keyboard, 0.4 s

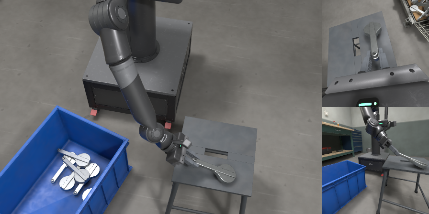R 126 1315 677, 71 69 -16, -21 -1 -98, 21. Camera 1787, 0 82 57, 100 0 0

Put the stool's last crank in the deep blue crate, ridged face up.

> d49 r58 s10 i4 j17 x5
